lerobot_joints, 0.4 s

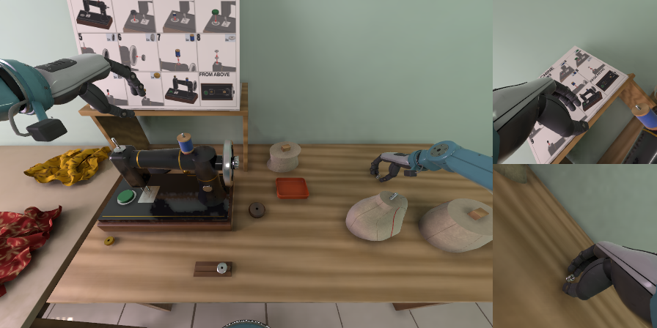R joints 82 53 -94 41 121 -36 -38, 632 -514 15, 0 0 -100, 98 18 0, 23, tips 15 28 124, 24 66 125, 6 66 125. L joints 112 78 -82 134 50 -49 57, 533 237 367, 56 -18 -81, -77 25 -58, 33, tips 15 -23 125, 24 -71 126, 7 -71 125. Torso joints 224. Base. Head 0 46. Camera 184 0 539, 70 0 -72, 0 -100 0
{"right_j1.pos": 82.0, "right_j2.pos": 52.7, "right_j3.pos": -94.1, "right_j4.pos": 41.1, "right_j5.pos": 120.8, "right_j6.pos": -35.8, "right_j7.pos": -38.1, "right_grip.pos": 24, "right_thumb_x.pos": 15.0, "right_thumb_y.pos": 27.7, "right_thumb_z.pos": 124.1, "right_index_x.pos": 23.8, "right_index_y.pos": 66.4, "right_index_z.pos": 125.4, "right_middle_x.pos": 6.3, "right_middle_y.pos": 66.0, "right_middle_z.pos": 125.2, "left_j1.pos": 112.2, "left_j2.pos": 77.5, "left_j3.pos": -82.0, "left_j4.pos": 134.2, "left_j5.pos": 49.8, "left_j6.pos": -49.1, "left_j7.pos": 56.9, "left_grip.pos": 34, "left_thumb_x.pos": 15.3, "left_thumb_y.pos": -22.6, "left_thumb_z.pos": 124.8, "left_index_x.pos": 23.8, "left_index_y.pos": -70.5, "left_index_z.pos": 125.6, "left_middle_x.pos": 6.6, "left_middle_y.pos": -70.6, "left_middle_z.pos": 125.4, "t1.pos": 224.0, "forward.pos": 0.0, "left.pos": 0.0, "turn_left.pos": 0.0, "pan.pos": 0.0, "tilt.pos": 45.8}

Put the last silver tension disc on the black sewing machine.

{"right_j1.pos": 82.1, "right_j2.pos": 52.8, "right_j3.pos": -94.1, "right_j4.pos": 41.2, "right_j5.pos": 120.7, "right_j6.pos": -35.8, "right_j7.pos": -38.0, "right_grip.pos": 12, "right_thumb_x.pos": 15.1, "right_thumb_y.pos": 33.3, "right_thumb_z.pos": 124.1, "right_index_x.pos": 23.9, "right_index_y.pos": 58.9, "right_index_z.pos": 125.5, "right_middle_x.pos": 6.3, "right_middle_y.pos": 58.5, "right_middle_z.pos": 125.3, "left_j1.pos": 112.2, "left_j2.pos": 77.6, "left_j3.pos": -82.0, "left_j4.pos": 134.2, "left_j5.pos": 49.8, "left_j6.pos": -49.1, "left_j7.pos": 56.9, "left_grip.pos": 34, "left_thumb_x.pos": 15.4, "left_thumb_y.pos": -22.4, "left_thumb_z.pos": 124.8, "left_index_x.pos": 23.7, "left_index_y.pos": -70.6, "left_index_z.pos": 125.6, "left_middle_x.pos": 6.5, "left_middle_y.pos": -70.7, "left_middle_z.pos": 125.4, "t1.pos": 224.0, "forward.pos": 0.0, "left.pos": -0.1, "turn_left.pos": 0.0, "pan.pos": 0.1, "tilt.pos": 45.8}
